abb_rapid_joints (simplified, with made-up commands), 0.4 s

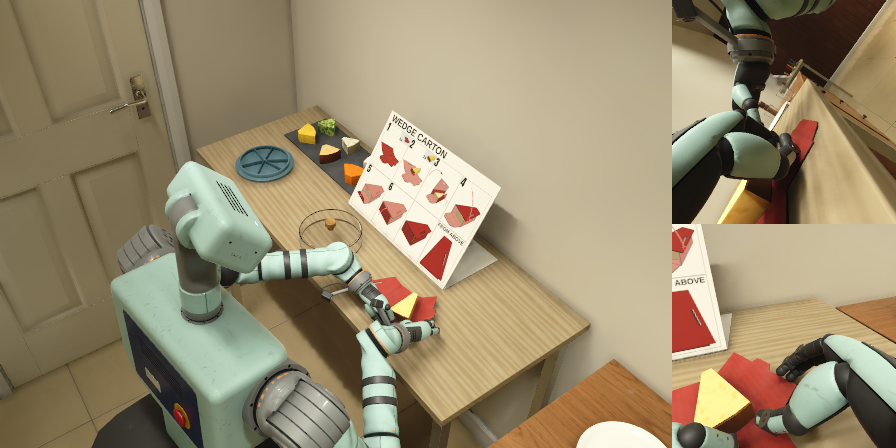R joints 22 14 -38 105 4 -80 134, 512 -46 36, 51 56 -66, 73 -68 -1, 42, tips 13 13 104, 18 66 105, 3 71 106. L joints 37 24 -36 75 115 -63 -66, 483 9 -2, 16 -47 -87, 7 88 -47, 0, tips 29 -56 85, 17 -35 54, 4 -34 53. Torso joints 288. Base. Camera -286 -695 1249, 49 57 -66, 75 -66 -2
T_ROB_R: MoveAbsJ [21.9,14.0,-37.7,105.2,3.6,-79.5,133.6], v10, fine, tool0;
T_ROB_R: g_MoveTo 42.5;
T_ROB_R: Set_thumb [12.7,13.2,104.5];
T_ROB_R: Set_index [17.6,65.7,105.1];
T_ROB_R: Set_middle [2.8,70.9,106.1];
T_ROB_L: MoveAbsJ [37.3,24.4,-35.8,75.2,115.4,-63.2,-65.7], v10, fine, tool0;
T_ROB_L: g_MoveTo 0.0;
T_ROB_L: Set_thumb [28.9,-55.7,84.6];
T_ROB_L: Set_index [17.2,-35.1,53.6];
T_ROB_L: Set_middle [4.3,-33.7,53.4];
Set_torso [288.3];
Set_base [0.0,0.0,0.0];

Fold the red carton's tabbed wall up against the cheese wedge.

T_ROB_R: MoveAbsJ [21.5,16.0,-42.4,107.4,-4.3,-74.4,133.2], v60, fine, tool0;
T_ROB_R: g_MoveTo 25.5;
T_ROB_R: Set_thumb [12.8,13.4,104.5];
T_ROB_R: Set_index [17.5,65.8,105.1];
T_ROB_R: Set_middle [3.6,56.9,102.9];
T_ROB_L: MoveAbsJ [37.1,23.6,-35.5,73.7,115.4,-63.1,-67.7], v20, fine, tool0;
T_ROB_L: Set_thumb [27.9,-44.8,92.5];
T_ROB_L: Set_index [17.3,-34.9,53.6];
T_ROB_L: Set_middle [4.4,-33.6,53.4];
Set_base [0.0,0.1,0.0];
